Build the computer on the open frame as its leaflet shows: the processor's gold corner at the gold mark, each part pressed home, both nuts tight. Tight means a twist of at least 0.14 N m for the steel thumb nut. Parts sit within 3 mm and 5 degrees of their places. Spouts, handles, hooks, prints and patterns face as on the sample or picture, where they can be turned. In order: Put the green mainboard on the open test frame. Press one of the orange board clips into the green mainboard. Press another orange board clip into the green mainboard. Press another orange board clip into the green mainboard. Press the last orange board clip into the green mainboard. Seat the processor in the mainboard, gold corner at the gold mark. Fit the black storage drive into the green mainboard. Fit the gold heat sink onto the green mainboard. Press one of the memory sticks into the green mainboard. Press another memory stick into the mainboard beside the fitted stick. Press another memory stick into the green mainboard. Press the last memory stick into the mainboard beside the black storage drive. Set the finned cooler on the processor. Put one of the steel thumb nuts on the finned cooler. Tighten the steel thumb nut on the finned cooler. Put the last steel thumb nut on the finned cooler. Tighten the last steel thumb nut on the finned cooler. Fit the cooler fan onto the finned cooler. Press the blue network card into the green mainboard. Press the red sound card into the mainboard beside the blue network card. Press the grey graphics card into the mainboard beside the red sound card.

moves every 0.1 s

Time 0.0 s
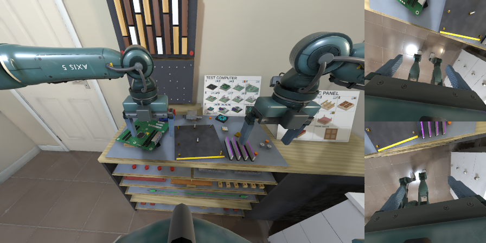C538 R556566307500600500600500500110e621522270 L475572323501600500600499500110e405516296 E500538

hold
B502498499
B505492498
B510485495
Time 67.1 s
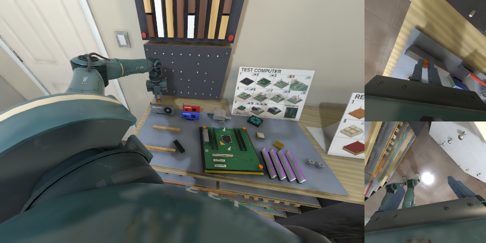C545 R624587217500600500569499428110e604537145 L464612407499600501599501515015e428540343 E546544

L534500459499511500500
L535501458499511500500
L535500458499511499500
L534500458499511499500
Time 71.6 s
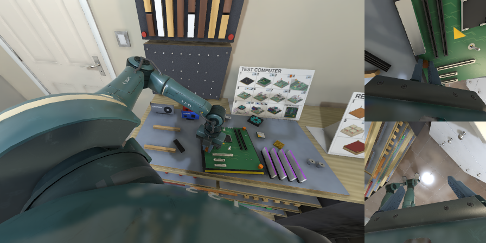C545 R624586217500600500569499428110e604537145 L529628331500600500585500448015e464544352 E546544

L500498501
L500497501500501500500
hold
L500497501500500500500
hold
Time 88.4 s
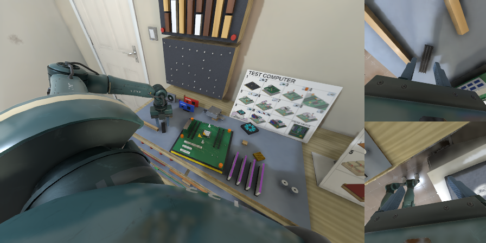C545 R624587217500600500569500428110e604537145 L470630373497600500598503518040e416543337 E546544

L500513500500500498460
L504513501501500497464
hold
hold
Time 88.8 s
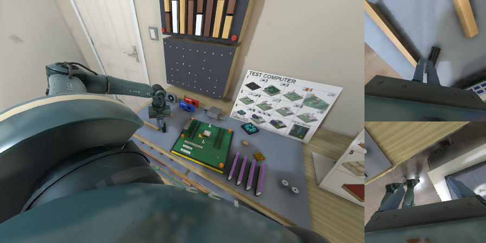C544 R625587217501600500569500428110e605537146 L467630373493600499598507518005e416543337 E546544

hold
L502503503499500500505 B500500500
L502503503
R501500501
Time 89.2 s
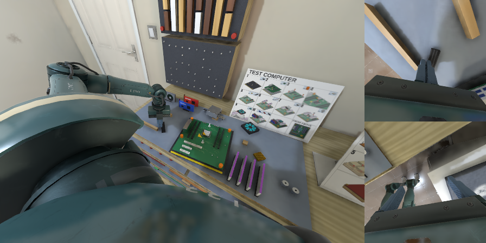C545 R624586217500600499569499428110e604537144 L466630372491600497598509518002e416543335 E546544

hold
hold
L501495501501500500500
L501489500
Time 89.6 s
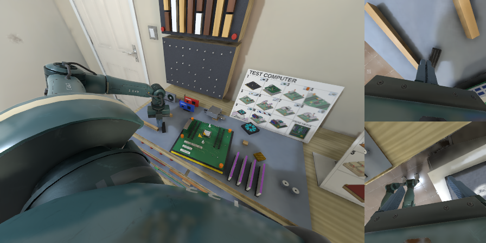C545 R624586217500600500569499428110e604537144 L466629372492600498598508518002e415543335 E546544

L505485500501500498500
L509486501501500496525
L511492502502500495500
L511498501502500496500
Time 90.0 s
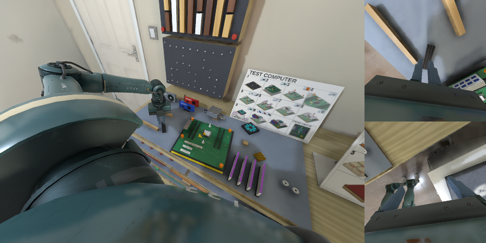C545 R624586217500600500569499428110e604537144 L470624372498600501598502518019e414542334 E546544

L506501500501500497500
L502501500
hold
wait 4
L500504500
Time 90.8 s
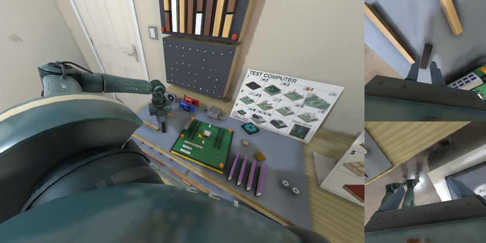C545 R624586217500600500569499428110e604537145 L471624372500600501598500518027e414542334 E546544

L501509500
L501514499499501501500
L501517500
L500515500
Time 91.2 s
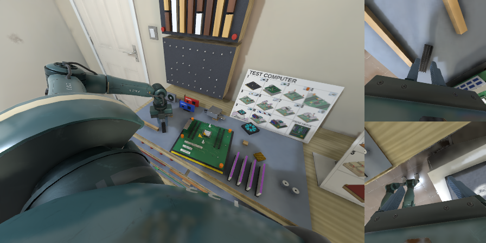C545 R624586217500600500569499428110e604537145 L471630372499600500599501517027e416543335 E546544

L499511500
L500505500
L500502500
hold
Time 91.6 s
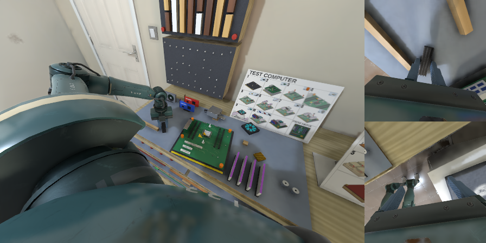C545 R624587217500600500569499428110e604537145 L471633372499600500599501517027e417543336 E546544

L500500500500500500473
hold
hold
hold
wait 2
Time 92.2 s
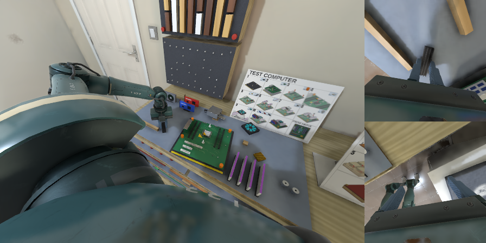C545 R624587217500600500569499428110e604537145 L471633372499600500599501517021e417543336 E546544

L500495500
L501488500
L504479498500501500500
L510473496500502500500
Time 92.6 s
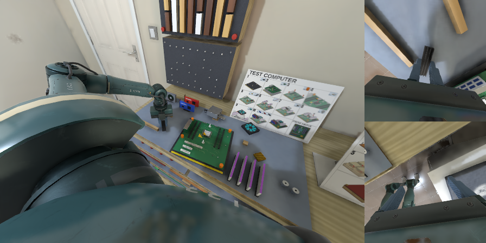C545 R624586217500600500569499428110e604537144 L472628372499600500599501516021e415543335 E546544

L523475493500505500500
L535480488500508500500
L544485485500509500500
L547488484500509500500
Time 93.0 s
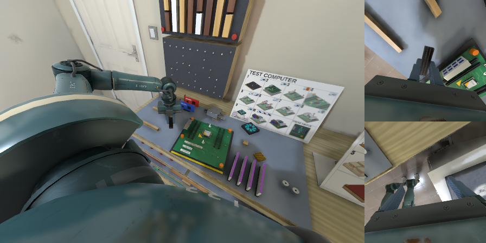C545 R624587217500600500569499428110e604537145 L486619367499600501600501507021e421542339 E546544

L548491483500510500500e535498521
L550494483500511500500e539496520
L550497484500511500500
L550499483499510500500
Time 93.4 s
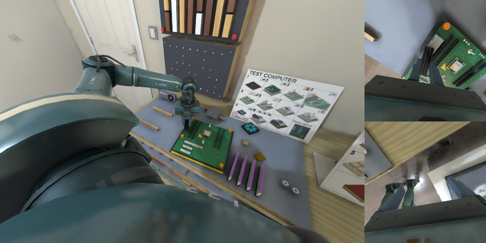C545 R624587217500600500569499428110e604537145 L508616360499600501600501491021e438542347 E546544

L549500483499510500500
L550500483500511499500
L549500483500510499500
L549501483500510500500
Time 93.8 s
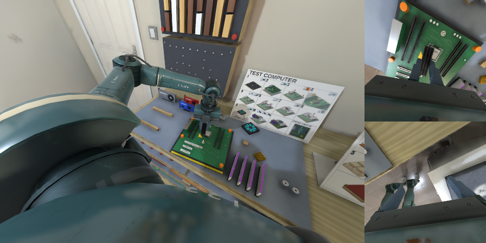C545 R624587217500600500569499428110e604537145 L529616353499600500597501476021e458543351 E546544

L549505483500510500500
L548509484500510499500e548503497
L540513487500509499500
L532514489500507499500
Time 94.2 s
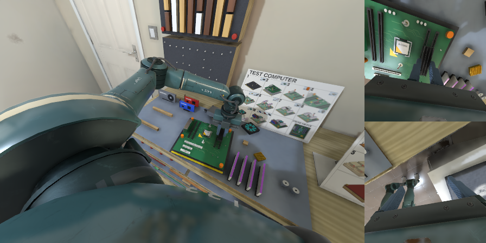C545 R624586217500600500569499428110e604537145 L549619346499600500592501462021e478545350 E546544

L522513492500505500500
L513509496
L505504498500501499500
L501501499
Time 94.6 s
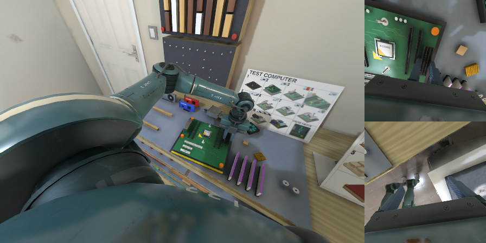C545 R624586217500600500569499428110e604537145 L556624344499600500590501457021e485547348 E546544

hold
hold
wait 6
L500504500
L500509500
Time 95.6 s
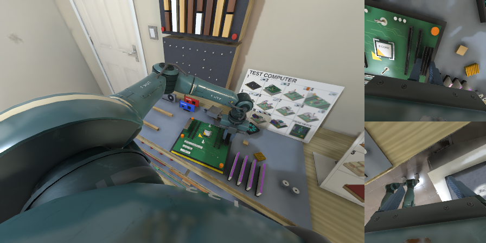C545 R624586217500600500569499428110e604537145 L556625344500600500590500457021e485548348 E546544

L500512500
L500512500500500501500
L499513500
L498513500
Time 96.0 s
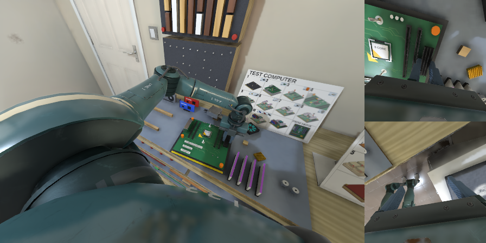C545 R624586217501600500569500428110e605537145 L556627344499600500590501457021e486549348 E546544

L497514500
R501501502
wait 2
L497516500
L497518500
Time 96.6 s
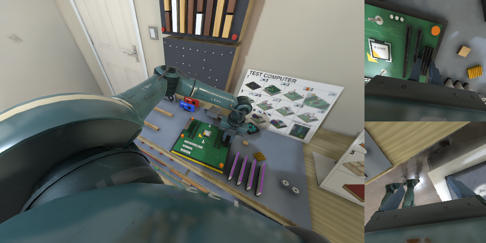C545 R624586217501600500569500428110e605537145 L556627344500600500590500457021e486550349 E546544

hold
L497517500
L497513500
L498508500
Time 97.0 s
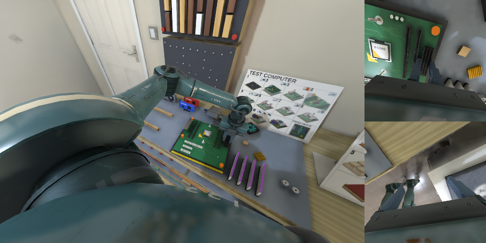C545 R624586217500600500569500428110e605537145 L556627344500600500590500457021e486549348 E546544

L499504501
L500499501
L500498501500500500500
hold
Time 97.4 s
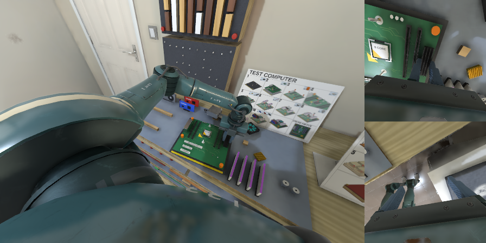C545 R624586217500600500569499428110e604537145 L556627343500600500590500457021e485549348 E546544

hold
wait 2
L500499501500500500510
L500499501500500500505
hold
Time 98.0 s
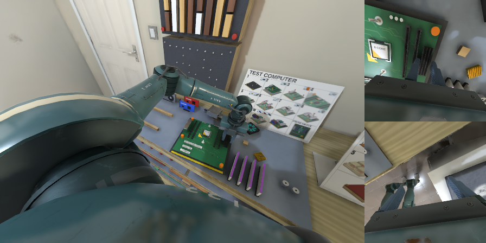C545 R624586217500600500569499428110e604537145 L556627344500600500590500457026e485549348 E546544

hold
hold
hold
L500494499
L502488499500499500532
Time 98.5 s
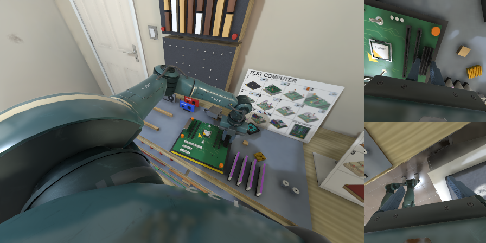C545 R624586217500600500569499428110e604537145 L556626344500600500590500457026e485549348 E546544

L508485496500495500500
L516487491500491500500
L526494486500487500500
L531502483500483500500
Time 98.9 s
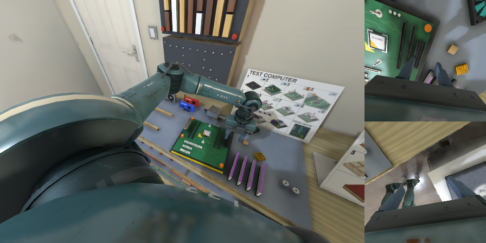C545 R624586217500600500569499428110e604537145 L562621340500600500595500469056e491547346 E546544

L534506481500481500500
L535506482501481500500
L535505481501481500500
L535505481500481500500
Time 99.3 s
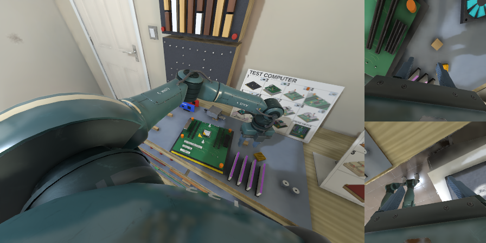C545 R624586217500600500569499428110e604537145 L577623332499600501600501497058e506550338 E546544

L533505483500482499500
L530505484500483499500
L522503488501488499500
L514502492501493500500
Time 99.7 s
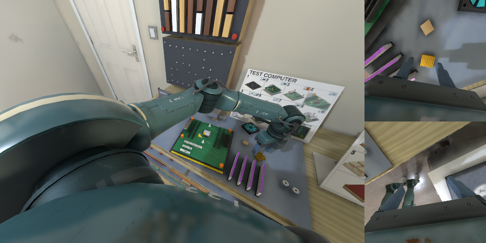C545 R624586217500600500569499428110e604537145 L590625325500600500598500521058e518553328 E546544

L506501497500497500500
hold
hold
hold
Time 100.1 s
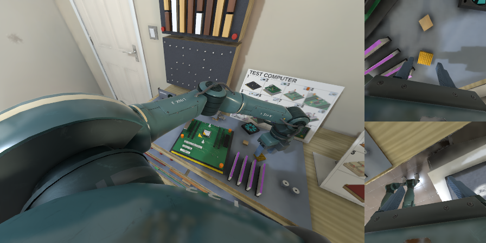C545 R624586217500600500569499428110e604537145 L591626325500600500597500524058e519553326 E546544

hold
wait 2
L500504500
L500509500
L501515500
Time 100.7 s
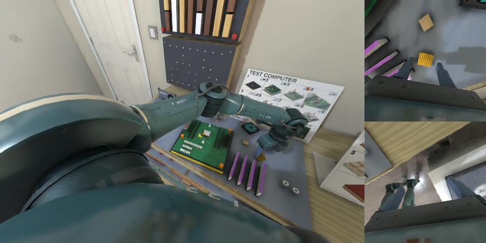C545 R624586217500600500569499428110e604537145 L591628325500600500597500524058e519554326 E546544

L501517500
L500515500
L500511500
L500506500
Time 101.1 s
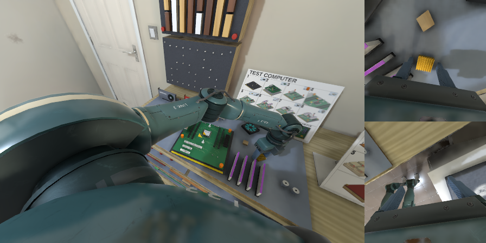C545 R624586217500600500569499428110e604537145 L592634325499600500597500524058e520557324 E546544

hold
hold
L500500500500499500460
L500500500500500500460
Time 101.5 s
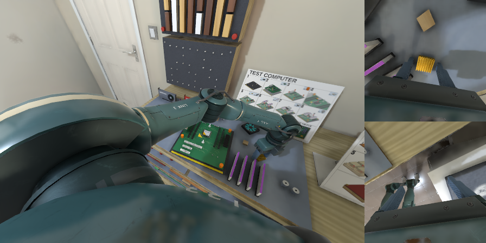C545 R624586217500600500569499428110e604537145 L591634325500600501597500524052e520558324 E546544

L500500500500500500460
L500500500500500500460
L500500500500500500461
hold
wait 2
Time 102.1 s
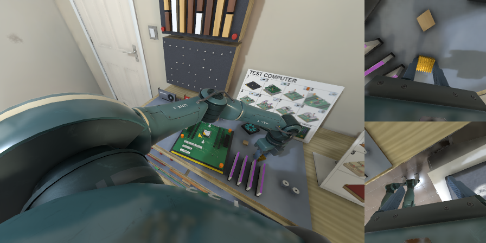C545 R624586217500600500569499428110e604537145 L591634325500600501597500524037e520558324 E546544

L500494500
L500488500
L499479500
L495473500500502500500
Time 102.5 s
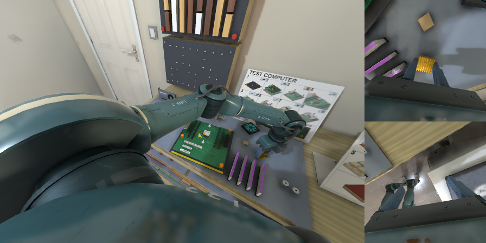C545 R624586217500600500569499428110e604537145 L591628325500600501597500524037e519555326 E546544

L485474500500505500500
L473480499500509500500
L461489499500514501500
L454495499500517501500
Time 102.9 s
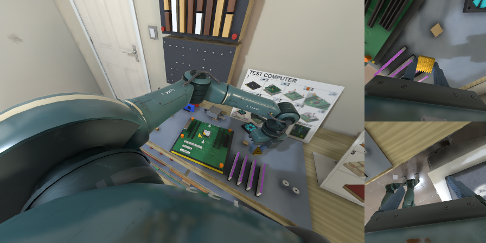C545 R624586217500600500569500428110e604537145 L578620324500600501600500507037e509549336 E546544

L450498498499518500500e460490526
L450499498499518500500e459492522
L450499498500518501500e460495518
L450499498500518501500e460495515
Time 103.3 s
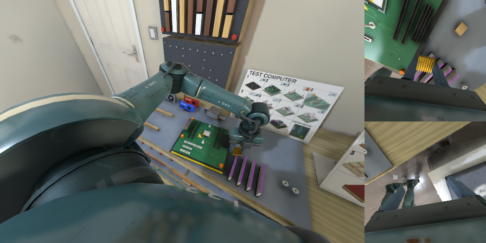C545 R624587217500600500569500428110e604537145 L557620323501600501598500481037e491546346 E546544

L452499498500517501500
L455500498500516501500
L465505498499513501500
L476510499499509500500
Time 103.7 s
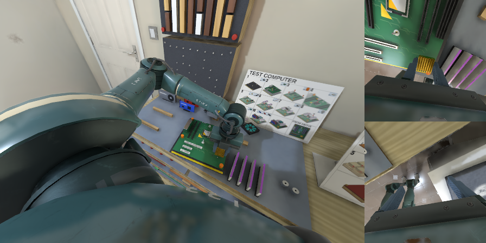C545 R624587217500600500569500428110e604537145 L540621322500600500592500460037e475545351 E546544

L487512500500505500500
L495512500
L499508500
hold
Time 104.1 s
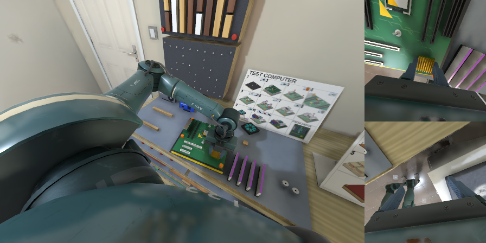C545 R624587217500600500569499428110e604537145 L537625322500600501590500457037e473547351 E546544

hold
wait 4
L500504500
L500508499
L499511499
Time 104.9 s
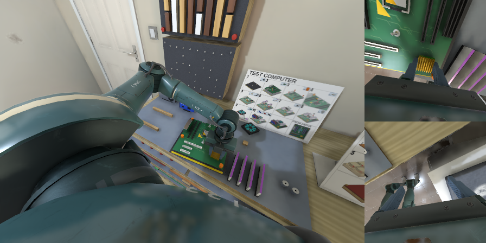C545 R624587217500600500569499428110e604537145 L537627322500600501590500457037e473547351 E546544

L499511500
L499511500
L498511499500500501500
L498512499
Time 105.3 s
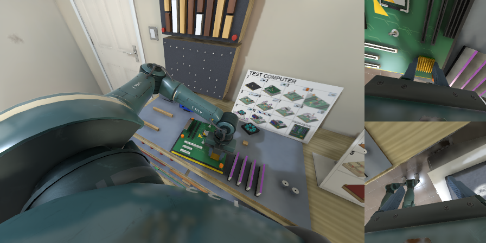C545 R624587217501600500569500428110e605537145 L537629323500600501590500457037e474549351 E546544

hold
hold
L498513499499500501500
L498514499
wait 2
L498510499
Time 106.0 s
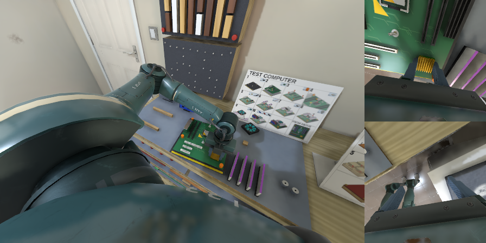C545 R624587217501600500569500428110e605537145 L537629323500600501590500457037e474549351 E546544

L499506499
L500502500
L500498500500500500500
hold
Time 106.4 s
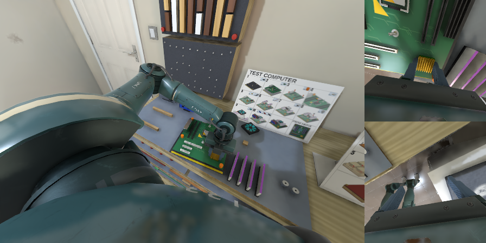C545 R624587217500600500569499428110e604537144 L537629322500600501590500457037e473549351 E546544

hold
hold
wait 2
L500498500500500500510
L500498500500500500509
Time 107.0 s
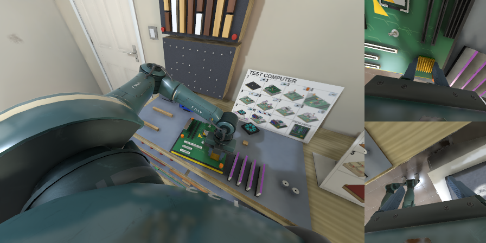C545 R624587217500600500569499428110e604537145 L537629322500600501590500457041e473549351 E546544

hold
L500500500
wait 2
L500496500
L501490499
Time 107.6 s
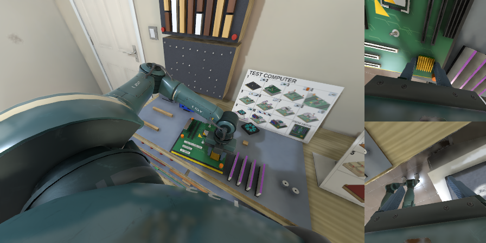C545 R624587217500600500569499428110e604537145 L537628322500600501590500457046e473548351 E546544

L506484497500501500500
L512481493500502500480
L522486488500504500500e523492497
L531492483499505500500e535496493
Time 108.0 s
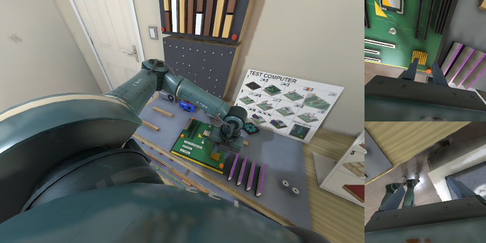C545 R624587217500600500569499428110e604537145 L543621319500600501589500455031e478545350 E546544

L533497482500506500500
L529498483500505500500
L520499488500504500500
L512500493
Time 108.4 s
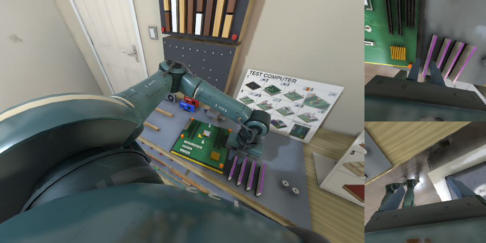C545 R624587217500600500569499428110e604537145 L555619313500600501585500448026e491545346 E546544

L506500497
L502500499
hold
hold
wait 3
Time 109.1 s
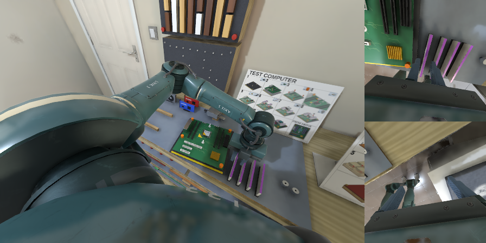C545 R624587217500600500569499428110e604537145 L556620312500600501585500448026e493545346 E546544

L500506500
L500512500
L500517500
L500518500
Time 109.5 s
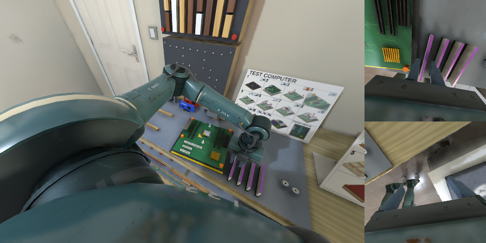C545 R624587217500600500569499428110e604537145 L556625312500600501585500448026e493548345 E546544

L500517500
L500513500
L500507500
hold
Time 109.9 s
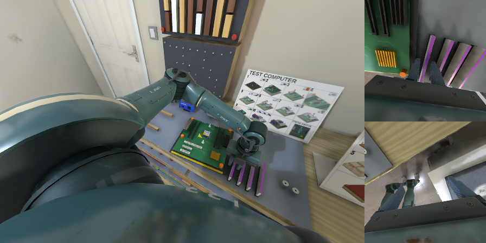C545 R624587217500600500569499428110e604537145 L556630312500600501585500448026e494551345 E546544

L500500500
L500500500500500500474
hold
hold
hold
